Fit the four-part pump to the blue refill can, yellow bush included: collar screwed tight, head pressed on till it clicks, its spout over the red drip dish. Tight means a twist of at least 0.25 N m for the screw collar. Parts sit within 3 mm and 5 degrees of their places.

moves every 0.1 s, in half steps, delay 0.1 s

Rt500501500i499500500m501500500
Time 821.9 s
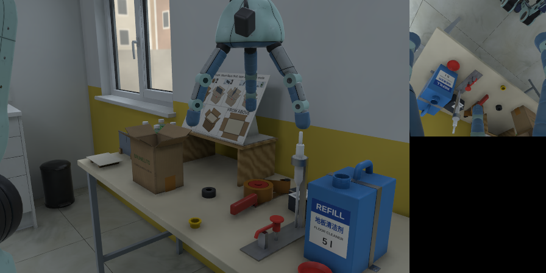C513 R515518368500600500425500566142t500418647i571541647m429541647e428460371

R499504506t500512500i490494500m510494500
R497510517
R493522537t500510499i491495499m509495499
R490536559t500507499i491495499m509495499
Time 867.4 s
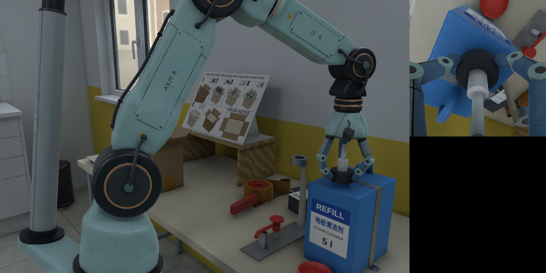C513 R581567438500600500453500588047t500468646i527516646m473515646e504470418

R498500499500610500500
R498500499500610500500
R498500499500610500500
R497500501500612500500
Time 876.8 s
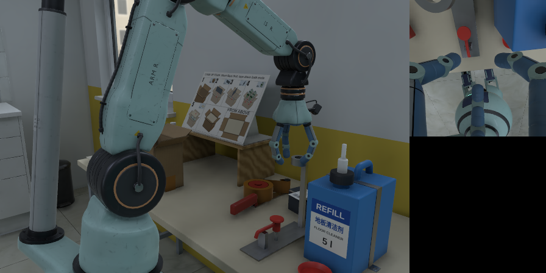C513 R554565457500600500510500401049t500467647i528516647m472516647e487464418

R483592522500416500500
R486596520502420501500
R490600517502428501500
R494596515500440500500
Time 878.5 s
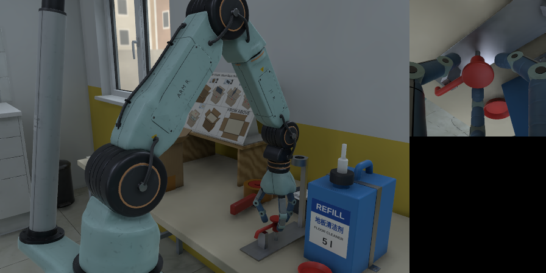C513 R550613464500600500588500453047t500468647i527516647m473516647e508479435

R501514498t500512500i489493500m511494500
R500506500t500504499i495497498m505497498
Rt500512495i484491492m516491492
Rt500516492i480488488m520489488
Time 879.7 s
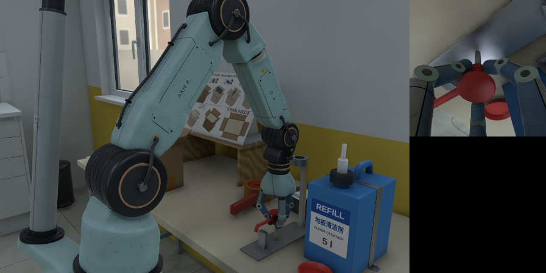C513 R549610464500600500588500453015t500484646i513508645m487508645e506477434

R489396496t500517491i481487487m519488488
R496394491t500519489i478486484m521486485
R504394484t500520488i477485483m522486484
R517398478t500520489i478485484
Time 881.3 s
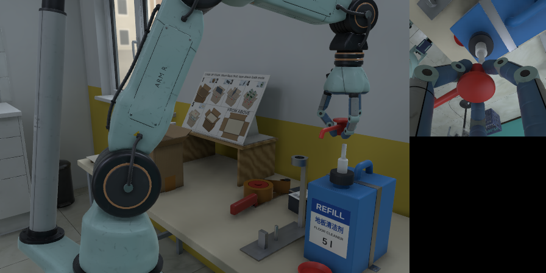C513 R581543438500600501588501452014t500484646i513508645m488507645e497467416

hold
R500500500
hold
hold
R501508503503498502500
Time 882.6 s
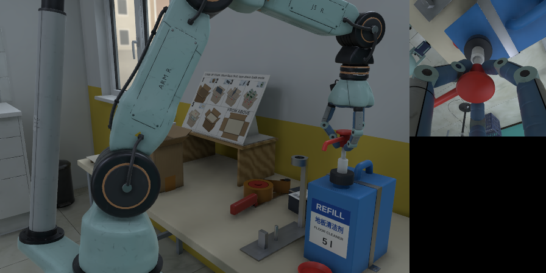C513 R582550438498600503589504454014t500484646i512508645m487507645e501468416

R499522502
R501526503
R501524503i479483484
Ri475485482m524486483
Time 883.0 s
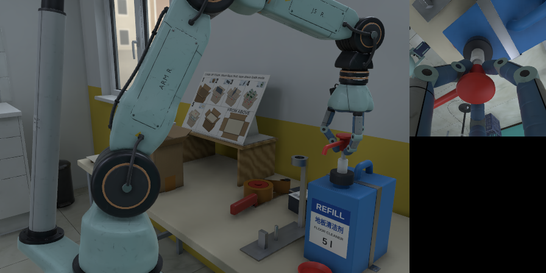C513 R582552438498600503589503454014t500484645i512508645m487507644e501468416

Rt500522488i475485481m525486482
R501512503i474484481
R501506503t500522487m526485481
R501500503i474484480
R501496503
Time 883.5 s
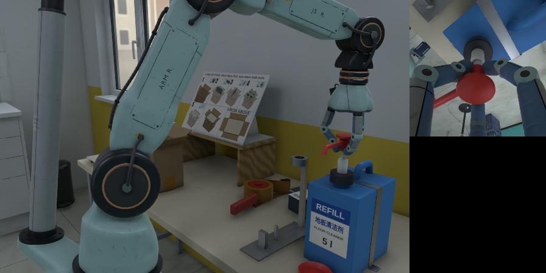C513 R582552438497600503589504454014t500484645i512508645m488508644e501468416

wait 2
Rt500517491i480487486m520488486
Rt500506497i493495496m507496496
Rt500499500i501500500m499500500
Rt500497500i502501500m498501500
Rt500495500i504502500m497502500
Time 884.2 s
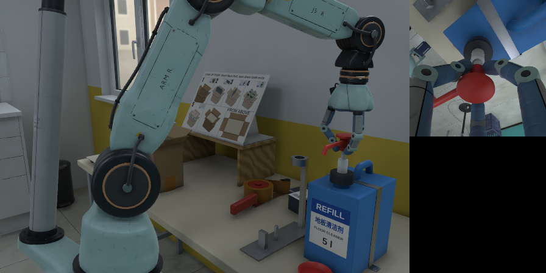C513 R582552438497600503589504454017t500483645i513509645m486508645e501468416

Rt500485500i515508500m487508500
Rt500487501i514507501m485509501
Rm490506501
Rm496502501
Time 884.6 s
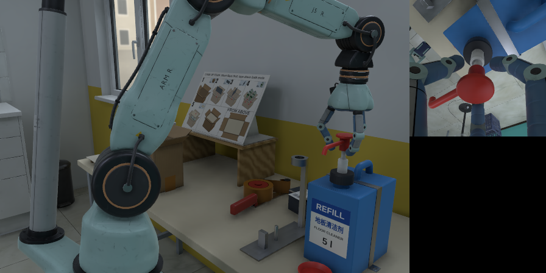C513 R582552438497600503589504454042t500470646i524515646m475515646e501468416

hold
R498498499t500493500i506503500m495503500
R498486499t500492500i507504501m494503500
R500470500
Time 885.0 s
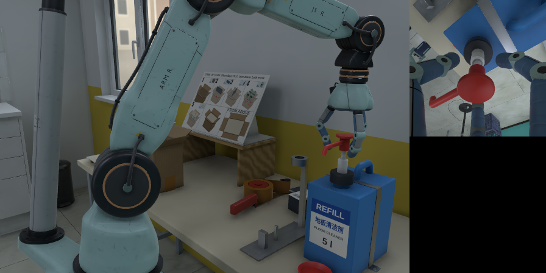C513 R582551438497600503589504454056t500464646i530518646m469518646e501468416

R500446500
R495424497
R475412491
R456414484
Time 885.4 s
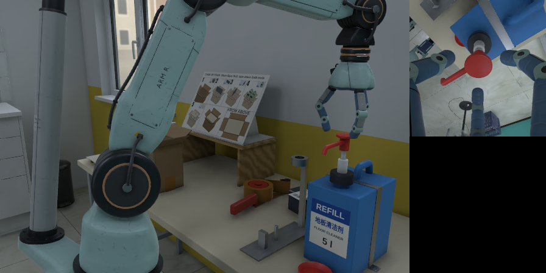C513 R581537438498600503589504454064t500460646i534520647m466520646e499467415

R438430479
R435448477
R450466483
R469480489
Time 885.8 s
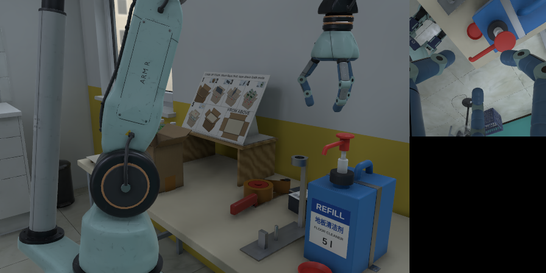C513 R568523433498600503589503454064t500460646i535520647m465520646e486462412

R487492495
hold
R500500500
hold
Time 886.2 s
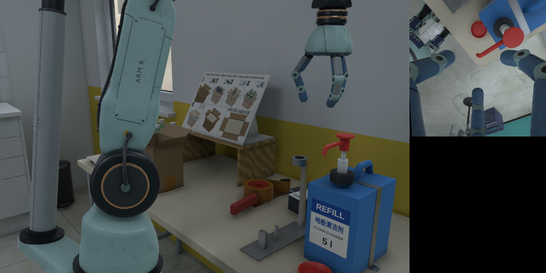C513 R565521432497600503589504454064t500460646i535520647m465520646e482461411

hold
hold
hold
hold
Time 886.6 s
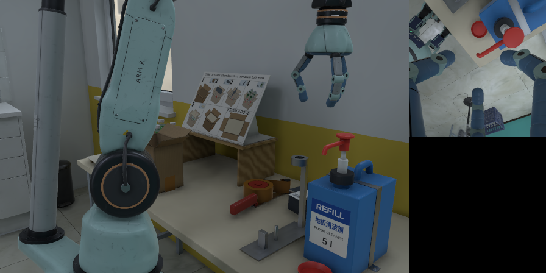C513 R565521432497600503589504454064t500460646i535520647m465520646e482461411

hold
hold
hold
hold
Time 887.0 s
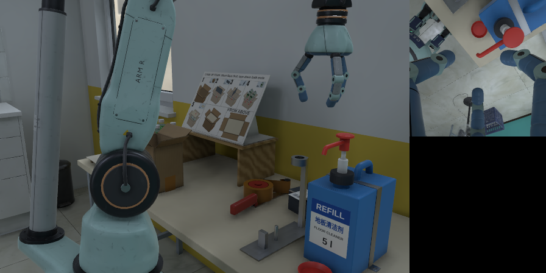C513 R565521433497600503589504454064t500460646i535520647m465520646e482461411

done
